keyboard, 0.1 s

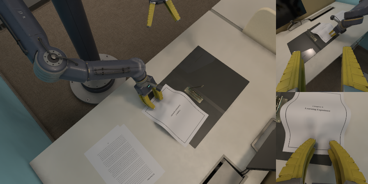R 88 950 353, 43 82 -38, -66 0 -75, 41. L 121 731 665, 21 57 -80, -98 9 -19, 110. Camera 1718, 0 92 40, 100 0 0

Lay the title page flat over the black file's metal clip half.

R> d3 w4 x1
